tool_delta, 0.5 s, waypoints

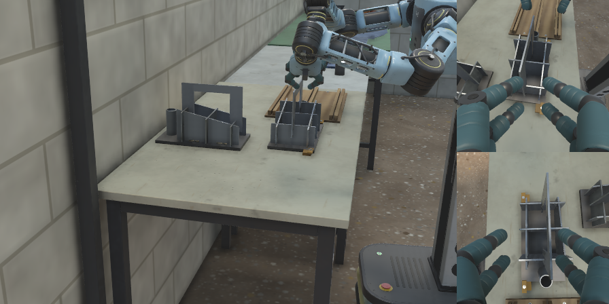R 262 366 1800, -12 88 -47, -96 0 26, 58, tips 18 -37 131, 19 37 131, -19 37 131, -19 -37 131. L 216 369 1599, 9 64 76, 99 0 -11, 22, tips 18 19 131, 19 -19 131, -19 -19 131, -19 19 131. Base. Camera 597, 0 35 94, 100 -1 0

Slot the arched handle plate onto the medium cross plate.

R410438451501499500501t500500500i500501500m500501500r500499500 L490520457500500500538t500519500i500481500m500481500r500519500 B500500500
